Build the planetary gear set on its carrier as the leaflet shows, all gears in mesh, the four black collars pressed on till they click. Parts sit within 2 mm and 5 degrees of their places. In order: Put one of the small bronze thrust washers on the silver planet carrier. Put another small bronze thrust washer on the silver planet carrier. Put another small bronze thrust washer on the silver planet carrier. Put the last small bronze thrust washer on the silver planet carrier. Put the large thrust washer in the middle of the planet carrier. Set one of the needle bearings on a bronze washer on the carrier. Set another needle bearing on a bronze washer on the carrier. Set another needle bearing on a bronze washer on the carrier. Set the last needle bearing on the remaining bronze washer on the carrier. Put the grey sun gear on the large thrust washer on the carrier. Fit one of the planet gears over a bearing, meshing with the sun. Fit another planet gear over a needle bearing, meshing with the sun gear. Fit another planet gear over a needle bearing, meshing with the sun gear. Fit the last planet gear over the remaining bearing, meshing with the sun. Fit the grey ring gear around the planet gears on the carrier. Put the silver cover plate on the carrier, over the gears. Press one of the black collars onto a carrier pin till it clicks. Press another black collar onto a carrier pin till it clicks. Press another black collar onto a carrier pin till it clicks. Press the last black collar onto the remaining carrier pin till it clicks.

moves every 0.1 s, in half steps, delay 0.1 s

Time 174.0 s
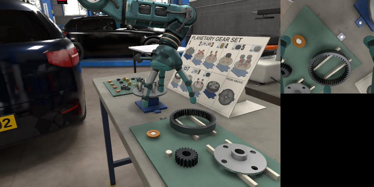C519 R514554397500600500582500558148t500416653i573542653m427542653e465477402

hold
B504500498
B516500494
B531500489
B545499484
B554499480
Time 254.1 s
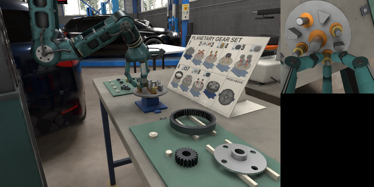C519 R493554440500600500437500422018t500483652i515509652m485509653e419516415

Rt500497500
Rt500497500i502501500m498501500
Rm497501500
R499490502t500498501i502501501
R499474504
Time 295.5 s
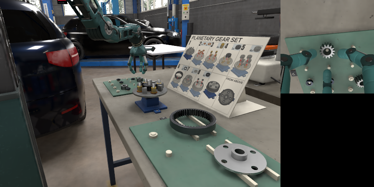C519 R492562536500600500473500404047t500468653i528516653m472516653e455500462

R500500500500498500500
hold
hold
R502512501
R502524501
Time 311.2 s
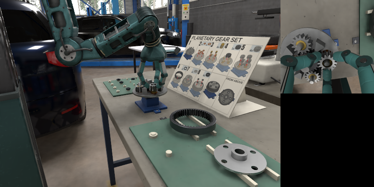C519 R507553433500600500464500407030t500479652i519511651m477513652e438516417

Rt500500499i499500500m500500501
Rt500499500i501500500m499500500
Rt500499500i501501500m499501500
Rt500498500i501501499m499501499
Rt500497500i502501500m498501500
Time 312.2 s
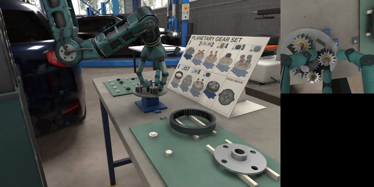C519 R507553433500600500464500407045t500467652i526515652m473516651e438516417

R498486499t500503500
R500478500m499501501
R502478501m503498500
R500484500
hold
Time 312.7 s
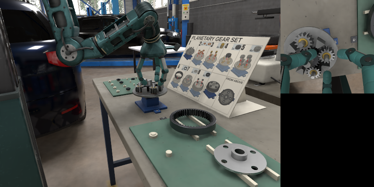C519 R507549433500600500464500407049t500468652i527516652m470518653e440516417

hold
hold
R508488490t500494500i506503500m496503500
R517476472t500488500i511506500m491505500
R534476444t500484500i514508500m486508500
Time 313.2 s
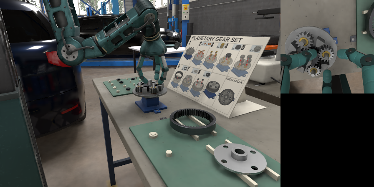C519 R507547432500600500464500407049t500467652i528516653m471517653e441516417

R550482418t500483500i516509500m484509500
R557490404500502500500t500483500i516509500m484509500
R558500402t500482500i516510500m484509500
R558510402t500482500i516509500m484509500
R557518406t500483500i516509500m484509500
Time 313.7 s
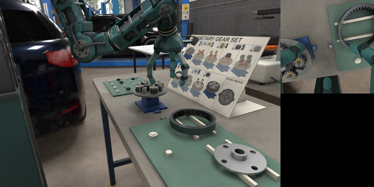C519 R520544412500600500463500407100t500441653i550529653m450529653e455513411

R554530413t500483500i516509500m484509500
R545540425i513507499m487507499
R529542451t500493500
R513534477t500495500
R504520495t500498500
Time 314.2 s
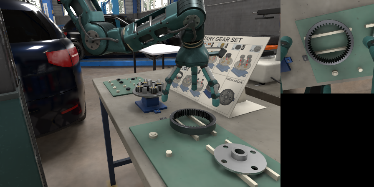C519 R533552391500600501464500407148t500418653i572542652m428542652e467507401

hold
R499500502
hold
R500504500
R502524501
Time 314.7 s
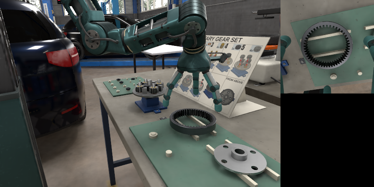C519 R533555390500600500463500407148t500416653i573542652m427542652e467507401

R501546503
R501554503
R499552502
R500542500
R500532500
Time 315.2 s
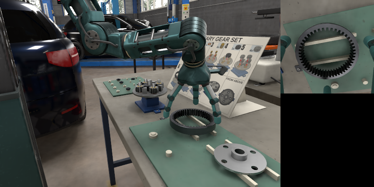C519 R533565390500600500464500407148t500416653i573542652m427542652e467507401

R500518500
R500506500
hold
hold
Rt500505500i495497500m505497500
hold
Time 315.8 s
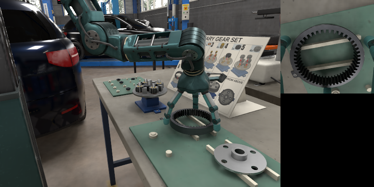C519 R534570390500600500463500407148t500416653i573542652m427542652e467507401

Rt500505500
Rt500503500i496498500m504498500
Rt500503500i496498500m504497500
Rt500498500i499500500m501499500
Rt500512503i483490504m518490504
Rt500527503i464479502m536479502
Rt500539502i450471497m550471497
hold
R500492500m550471496
R499476502i451472496
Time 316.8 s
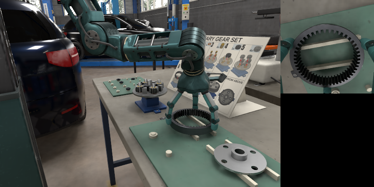C519 R534570390500600500464500407134t500424654i565538653m435538653e467507401

R496450509
R487422523
R474408540
R466412556
R459428570
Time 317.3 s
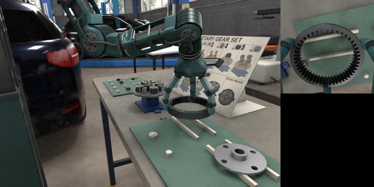C519 R531556395500600500463500407134t500424654i565537653m435538653e464509403

R455446579502498501500
R452458582
R451466586
R448476587
R447484589500498500500
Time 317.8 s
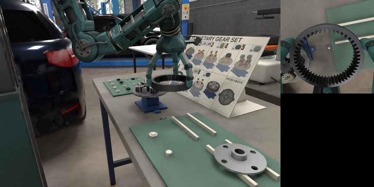C519 R519543415500600500464500407134t500424654i565537653m435538653e454513412

R447490589
R447498589
R454508577
R466520558
R478524535
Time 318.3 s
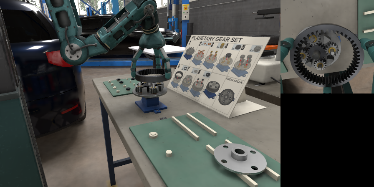C519 R505543438500600499465499406134t500424654i565537653m435538653e441516418

R491526514
R499518502
hold
hold
hold
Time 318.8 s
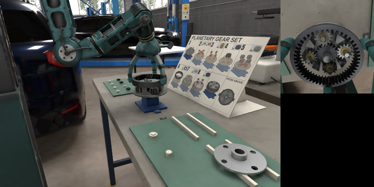C519 R503549443500600500465500406134t500424654i565537653m435538653e436516418

hold
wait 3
R498496499i450473496m550472496
R498500499i450473496m550472496
R498506499i450473496m550472496
R498512499i450473496m550473496
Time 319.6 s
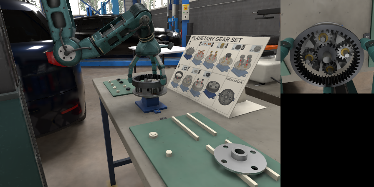C519 R503550443500600500465500406134t500424654i565537653m435538653e436516418

R498514499i450473496m550473496
R500512500i450473496m550473496
R500512500i450473496m550473496
R500512500i450473496m550473496
R498510499i450473496m550473496
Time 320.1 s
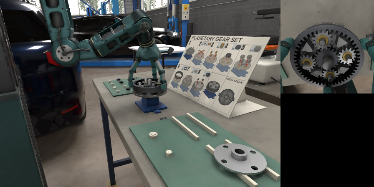C519 R503555443500600500465500406134t500424654i565537653m435538653e434517418

R498506499i450473496m550473496
Ri450473496m550473496
Ri450473496m550473496
Ri450473496m550473496
Ri450473496m550473496
R500500500t500530502i455476498m545476498
Rt500526503i462480501m538479501
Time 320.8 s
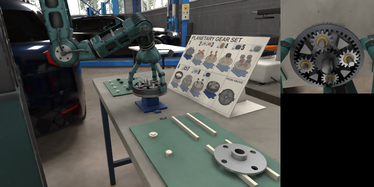C519 R503557443500600500465500406134t500424654i565537653m435538653e433517417

Rt500513503i477488504m523488504
Rt500501501i497499503m504498503
Rt500492499i507504500m493504500
Ri507504499
hold
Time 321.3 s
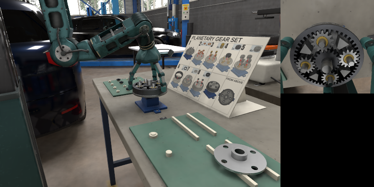C519 R503556443500600500465500406144t500419653i569540654m431540654e433517418

hold
hold
R498488499
R498476499
R500472500
R500476500
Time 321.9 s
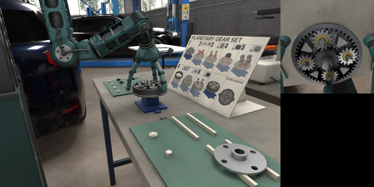C519 R502554443501600500465500406148t500415653i572542653m428542653e434517418

R500486500
hold
hold
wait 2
R502500501
hold
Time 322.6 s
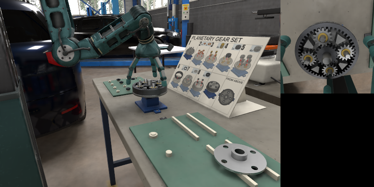C519 R502551443500600500465500406148t500415653i572542653m428542653e435517418

R502500501
hold
hold
hold
R501484496t500506500i496498500m504498500
R504470489500502500500t500512500i491495500m509495500
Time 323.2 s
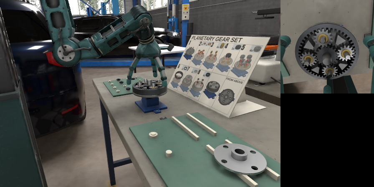C519 R503551443500600500465500406148t500416653i572542653m428542653e435517418

R519462460500510500500t500512500i490494500m509495500
R532466433500518500500t500509499i491495499m509495499
R539474419500528500500t500506499i491495499m508495499
R541484415499534502500t500505500i491495500m509495500
R541490415499538502500t500505500i490494500m510494500
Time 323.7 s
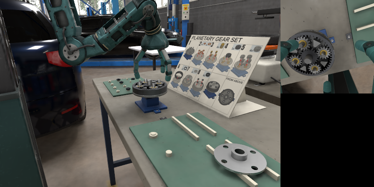C519 R510542428501600501450501413118t500432652i557533652m442533652e442516417

R540494417498538499500t500507500i489494500m510494500
R538498416498538499500t500508500i490494500m510494500
R538498416498536499500t500508500i490494500m510494500
R540500417498536499500t500508500i490494497m510494498
R540504417498538499500t500508500i490494493m510494494
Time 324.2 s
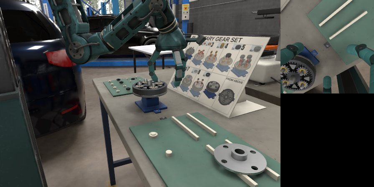C519 R520541406500600500424500435088t500442652i542525652m457525653e450514412

R540506417500538500500t500509500i490494488m510494489
R540506417498538499500t500510500i490495487m510494486
R540508417498538499500t500512493i496498493m504498493
R538510416498538499500t500512489i497498495m503498494
R537512418498536499500t500512486
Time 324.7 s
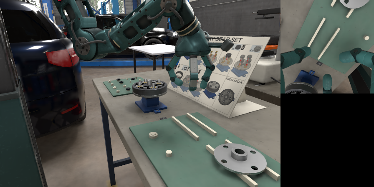C519 R531543383500600501406500466055t500459649i529516638m471517639e459511404

R539516419498536499500t500509495i496498497m505497496
R539518419498538499500t500509501i488493494m512493494
R539522419498538499500t500497503i501500501m500500501
R538526420499538497500t500499496
R536532422499536497500t500498495
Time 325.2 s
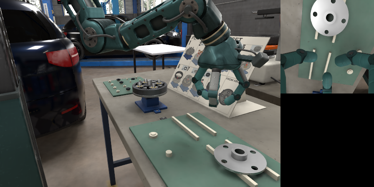C519 R542548361499600501400499500039t500469642i523513635m477513635e468505395

R534542427498532499500i503502501m497502501
R530550437498526499500t500500498
R522546459
R511536483499506497500
R503520497
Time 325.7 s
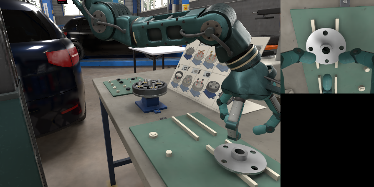C519 R549559345499600501402499522046t500468636i527516637m473516637e477496386

hold
hold
hold
hold
R502506501500508500500
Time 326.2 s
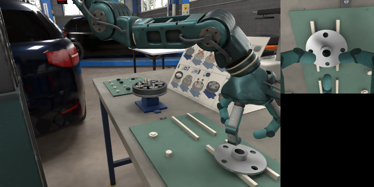C519 R549561345500600500403500523046t500468636i527516637m473516637e477495386

R502512501500518500500
R501518503500522500500
R501520503498522499500
R501532503498514499500
R502544501
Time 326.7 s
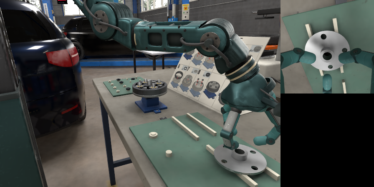C519 R549565346500600500408500538046t500468636i527516637m473516637e478496387

R501542498
R500532500500500500500
R500516500
hold
hold
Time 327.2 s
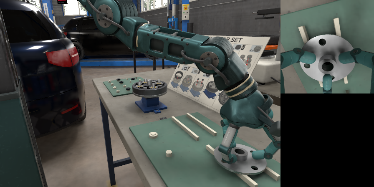C519 R550573346500600500408500539046t500468636i527516637m473516637e481493385

Rt500502500i497498500m503498500
R500502500t500504500i495497500m505497500
hold
Rt500505500i495497500m505497500
Rt500505500i495497500m505497500
